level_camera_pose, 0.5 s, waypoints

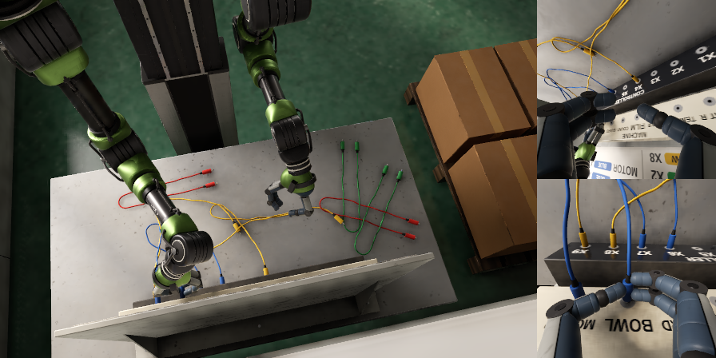R -228 1145 144, 4 98 -20, 95 2 31, 4, tips 0 -9 126, 12 13 130, -12 12 131. L 43 1089 348, -30 84 -45, 83 -1 -56, 25, tips 0 22 129, 12 -20 130, -12 -20 130. Base. Camera 2153, 0 93 38, 100 0 0
R443786286504598480595502531004t500500500i500500500m500500500 L511772337470584455583499444025t500500500i500500500m500500500 B500500500

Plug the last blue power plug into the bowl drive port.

R443786284504598479595503530000t500514490i500486492m500485491 Lt500501500i500499500
